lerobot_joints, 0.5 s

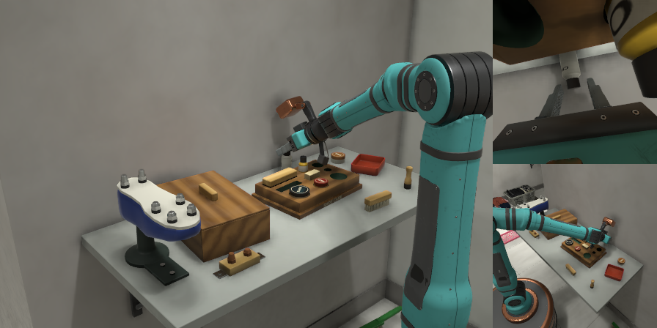R joints 9 -2 120 65 28 -82, 751 -14 70, 75 31 -59, -39 92 0, 46. Camera -588 658 640, 86 -34 -38, -38 -92 -2
{"j1.pos": 9.1, "j2.pos": -2.4, "j3.pos": 119.9, "j4.pos": 64.8, "j5.pos": 28.2, "j6.pos": -81.9, "grip.pos": 42}

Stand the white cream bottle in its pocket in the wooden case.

{"j1.pos": 9.0, "j2.pos": -2.3, "j3.pos": 120.1, "j4.pos": 65.4, "j5.pos": 28.1, "j6.pos": -82.3, "grip.pos": 14}
